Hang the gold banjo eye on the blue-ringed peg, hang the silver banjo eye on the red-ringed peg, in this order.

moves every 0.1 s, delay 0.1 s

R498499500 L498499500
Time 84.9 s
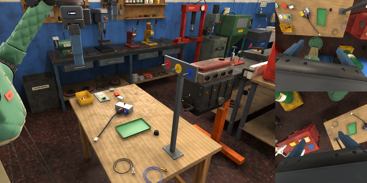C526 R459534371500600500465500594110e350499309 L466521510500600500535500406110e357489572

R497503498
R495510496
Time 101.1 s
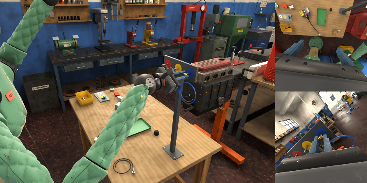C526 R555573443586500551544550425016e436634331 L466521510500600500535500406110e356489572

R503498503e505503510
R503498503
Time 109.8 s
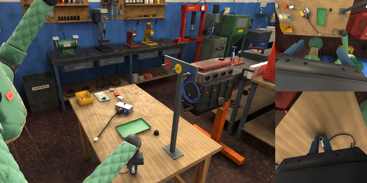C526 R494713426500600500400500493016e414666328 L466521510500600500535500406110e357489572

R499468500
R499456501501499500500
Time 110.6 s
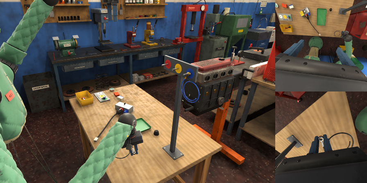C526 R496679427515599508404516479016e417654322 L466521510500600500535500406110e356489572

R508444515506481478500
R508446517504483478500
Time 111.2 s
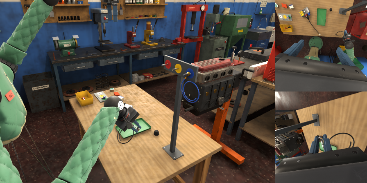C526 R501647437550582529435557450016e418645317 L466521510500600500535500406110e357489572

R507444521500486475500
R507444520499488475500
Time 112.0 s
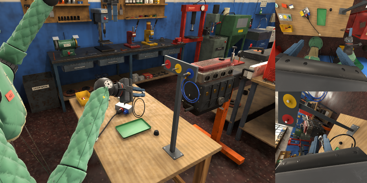C526 R508599454582532547510573433016e426639322 L466521510500600500535500406110e357489572

R507444520495496472500
R515450522496498476500
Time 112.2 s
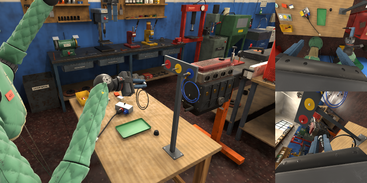C526 R510588458585517549527567430016e429639325 L466521510500600500535500406110e357489572

R522457525497499482500
R527471525498500489500
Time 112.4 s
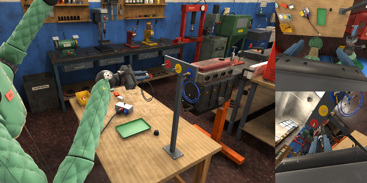C526 R513578462586506550538560429016e433638330 L466521510500600500535500406110e357489572

R528484522499500495500
R522494516
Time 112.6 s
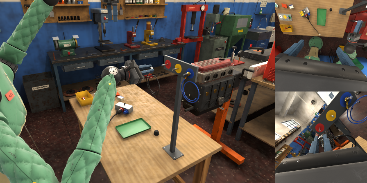C526 R520574467586501550541556428016e438637336 L466521510500600500535500406110e357489572

R515496510
R507498506
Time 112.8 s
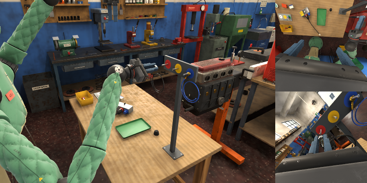C526 R524573470586500550542556428016e440637341 L466521510500600500535500406110e357489572

R504497504
hold
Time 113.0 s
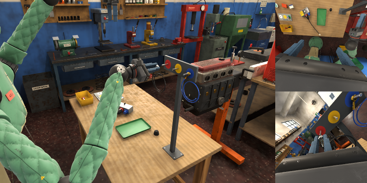C526 R526573471586500550542556428016e441637343 L466521510500600500535500406110e356489572

hold
hold
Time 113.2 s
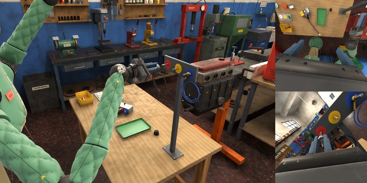C526 R526572471586500550542556428016e442637343 L466521510500600500535500406110e356489572

hold
R500499503
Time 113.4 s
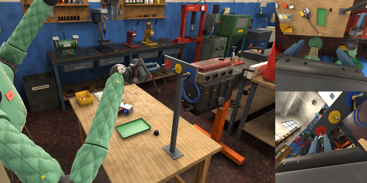C526 R526572472586500550542556428016e442637343 L466521510500600500535500406110e356489572

R502499505
R503499506
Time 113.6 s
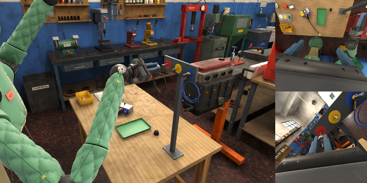C526 R527573472586500550542556428016e442637344 L466521510500600500535500406110e356489572

R503498505
R503498505
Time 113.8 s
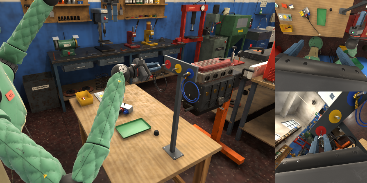C526 R528573473586500550542556428016e442637345 L466521510500600500535500406110e356489572

R502498504
R502499503
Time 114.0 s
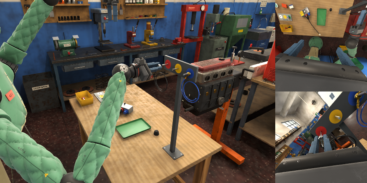C526 R529573474586500550542556428016e443637346 L466521510500600500535500406110e356489572

R502499502
R501498502
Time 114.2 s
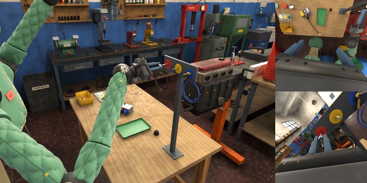C526 R530573474586500550542556428016e443637346 L466521510500600500535500406110e356489572

R500498502
hold
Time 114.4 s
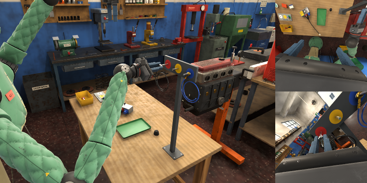C526 R530573474586500550542556428016e443637347 L466521510500600500535500406110e356489572

hold
hold
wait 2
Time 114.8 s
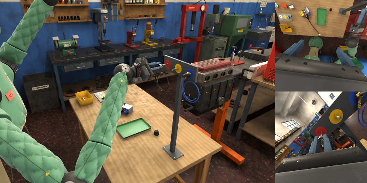C526 R530573475586500550542556428016e444637347 L466521510500600500535500406110e356489572

R497498501
hold
hold
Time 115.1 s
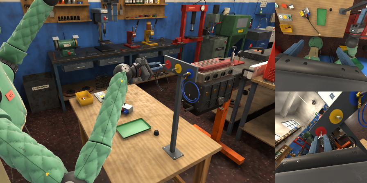C526 R530573475586500550542556428016e444637347 L466521510500600500535500406110e356489572

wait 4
R499498501500500499500
hold
R500498501
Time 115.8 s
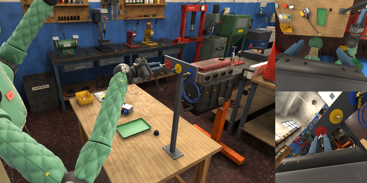C526 R530573475586500550542556428016e443638347 L466521510500600500535500406110e356489572

R501497502
R501497503
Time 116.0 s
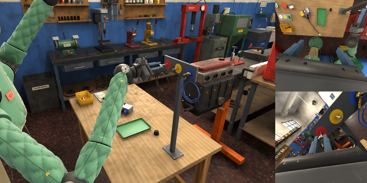C526 R531573475586500550542556428016e443638347 L466521510500600500535500406110e356489572

R501498503
R501498502
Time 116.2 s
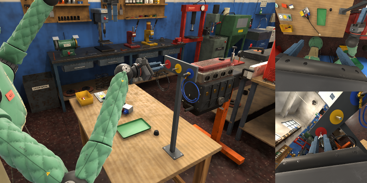C526 R531573475586500550542556428016e444637348 L466521510500600500535500406110e356489572

R501498502
R502498503e503505509
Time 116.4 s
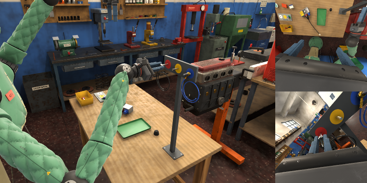C526 R532573476586500550542556428016e444638348 L466521510500600500535500406110e356489572

R503498503
R503498504
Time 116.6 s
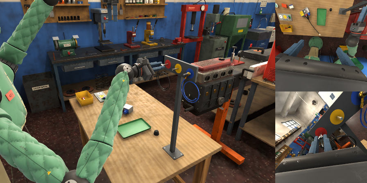C526 R532573476586500550542556428016e444638349 L466521510500600500535500406110e356489572

R503497504
R503498504
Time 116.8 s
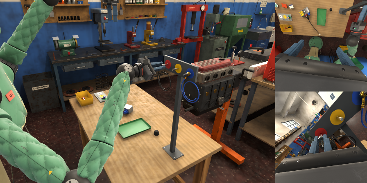C526 R534573476586500550542556428016e445638350 L466521510500600500535500406110e356489572

R503498504
R503498504
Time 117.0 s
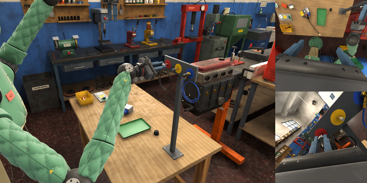C526 R535573477586500550542556428016e445638351 L466521510500600500535500406110e356489572

R503498504
R503498503
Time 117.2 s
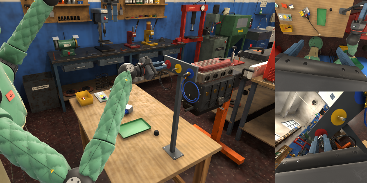C526 R536573478586500550542556428016e446638352 L466521510500600500535500406110e356489572

R503498503
R503498503
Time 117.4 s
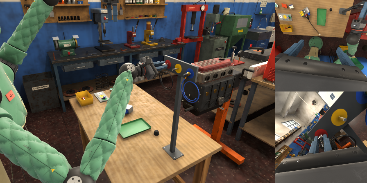C526 R536573478586500550542556428016e446638352 L466521510500600500535500406110e356489572

R503498504
R502498503
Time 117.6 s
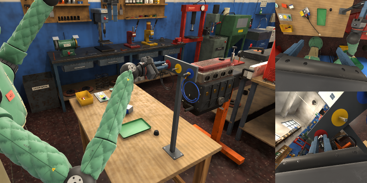C526 R538573479586500550542556428016e446638353 L466521510500600500535500406110e356489572

hold
R499498501
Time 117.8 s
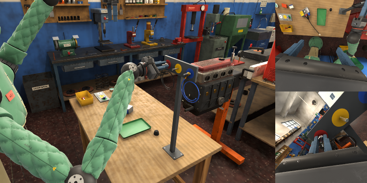C526 R539573480586500550542556428016e447638354 L466521510500600500535500406110e356489572

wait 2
R498498501500500500517
hold
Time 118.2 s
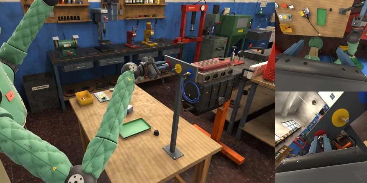C526 R539573480586500550542556428016e447638354 L466521510500600500535500406110e356489572

hold
hold
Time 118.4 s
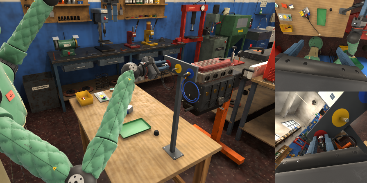C526 R539573480586500550542556428025e447638354 L466521510500600500535500406110e356489572

hold
hold
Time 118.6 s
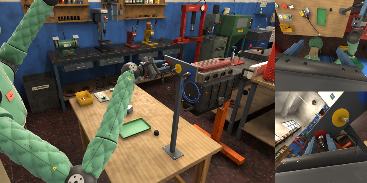C526 R539573480586500550542556428033e447638354 L466521510500600500535500406110e356489572

R493498497
R487498494
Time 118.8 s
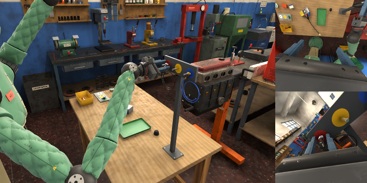C526 R539573480586500550542556428033e447638354 L466521510500600500535500406110e356489572

R479498489
R473498486500500500511
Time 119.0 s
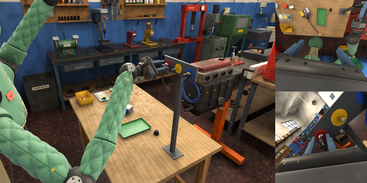C526 R536573478586500550542556428033e446638352 L466521510500600500535500406110e356489572

R467498482
R463498480500500500540
